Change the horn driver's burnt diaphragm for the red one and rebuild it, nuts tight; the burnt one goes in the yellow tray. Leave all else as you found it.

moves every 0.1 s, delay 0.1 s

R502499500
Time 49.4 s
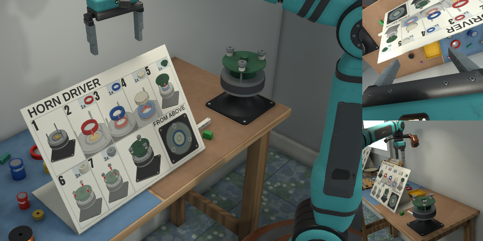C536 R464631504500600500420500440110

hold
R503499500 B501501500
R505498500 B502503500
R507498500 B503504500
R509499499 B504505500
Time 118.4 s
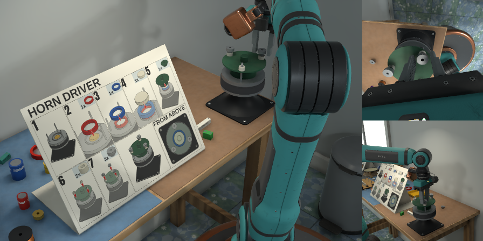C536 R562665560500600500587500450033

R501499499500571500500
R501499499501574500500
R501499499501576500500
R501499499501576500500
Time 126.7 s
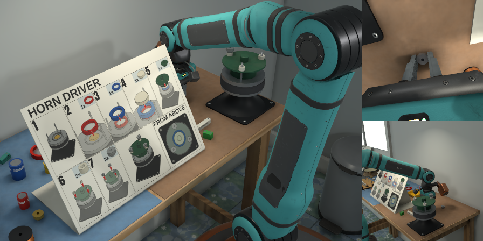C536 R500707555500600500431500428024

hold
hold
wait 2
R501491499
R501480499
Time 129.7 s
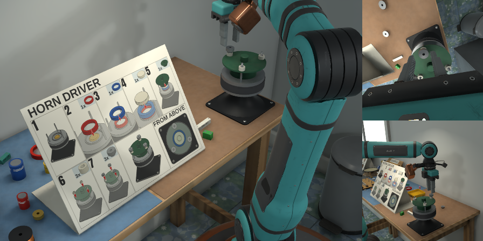C536 R538661566500600500583500556036

hold
R501507499
hold
hold
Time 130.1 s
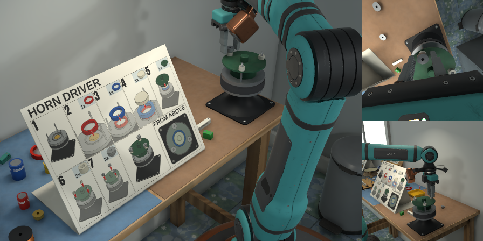C536 R539666566500600500585500553036

hold
R500499499500500500477
hold
hold
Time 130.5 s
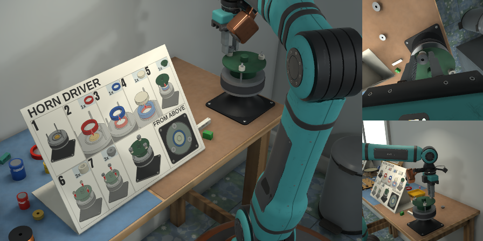C536 R539666566500600500585500553024

hold
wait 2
R500499499500477500500
R501499499500454500500
R501499499500434500500
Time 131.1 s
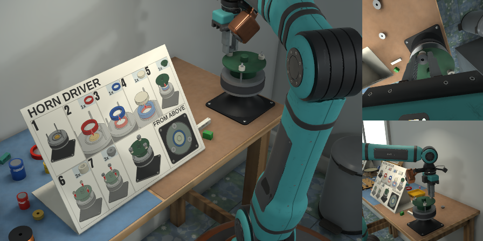C536 R539666566500600500579500561023

R500499499500426500500
R500499499500423500500
R500499499500422500500
R500499499500422500500
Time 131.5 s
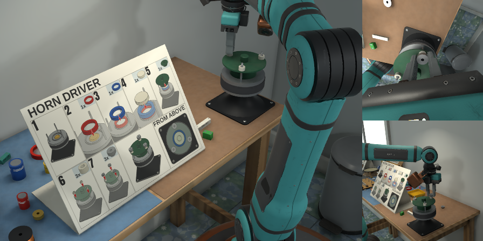C536 R539666566500600500514500599023

R500499499500422500500
R500499499500421500500
R500499499500421500500
R500499499500421500500
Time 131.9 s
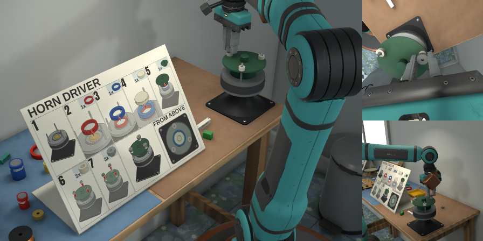C536 R539666566499600500428500570023

R500499499500422500500
R501499499500422500500
R501499499500422500500
R501499499500422500500
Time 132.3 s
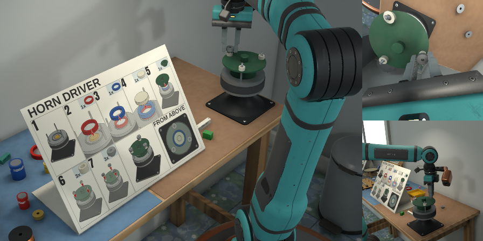C536 R539666566499600500400499504023

R501499499500422500500
R501499499500421500500
R501499499500421500500
R501499499500421500500
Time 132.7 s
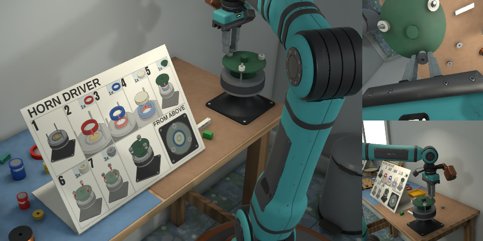C536 R539666566500600500430500429023

R501499499500422500500
R501499499500422500500
R501499499500422500500
R501499499500422500500
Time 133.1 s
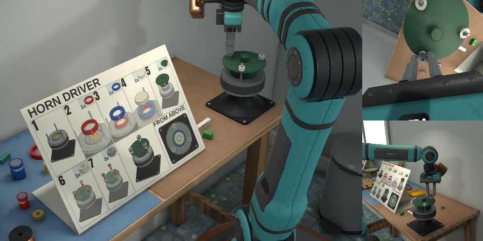C536 R539666566500600500506500400023

R501499499500422500500
R501499499500421500500
R501499499500424500500
R501499499500439500500
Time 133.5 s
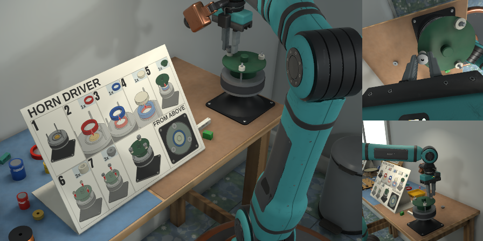C536 R539666566500600500578500438023

R501499499500458500510
R501499499500476500500
hold
hold
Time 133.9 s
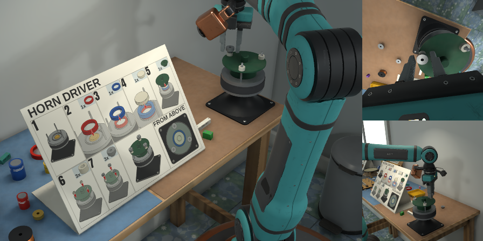C536 R539666566500600500598500479033

R500499500500503500500
R500499500500523500500
R500499499500546500500
R501499499500564500500
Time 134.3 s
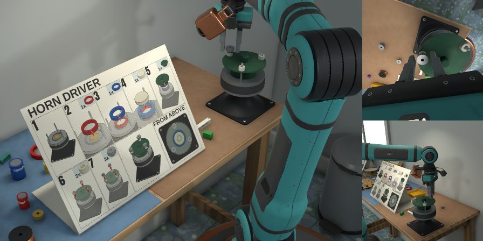C536 R539666566500600500593500464033

R501499499500574500500
R501499499500577500500
R500499499500578500500
R500499499501578500500
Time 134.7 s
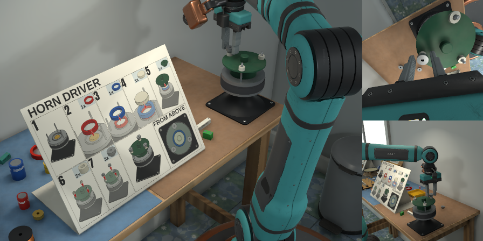C536 R539666566500600499549499413033

R500499499501578500500
R500499499501578500500
R500499499501579500500
R501499499501579500500
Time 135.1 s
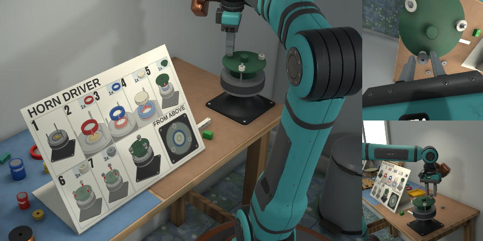C536 R539666566500600499468500405033

R501499499501579500500
R501499499500578500500
R500499499500578500500
R500499499500578500500
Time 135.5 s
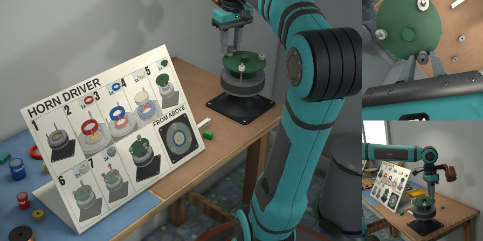C536 R539666566499600500405499470033

R500499499500578499500
R500499499500578499500
R500499499500578499500
R500499499500578500500
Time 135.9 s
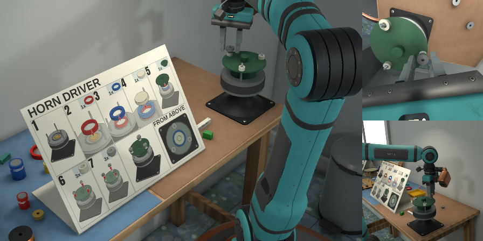C536 R539666566500600500409500542033

R500499499500579500500
R501499499500579500500
R501499500500579499500
R501499499500578499500
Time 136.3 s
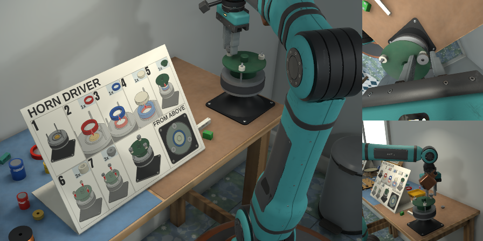C536 R539666566500600500480500598033

R500499499500578500500
R500499499500578500500
R500499499500575500500
R500499500500561500500
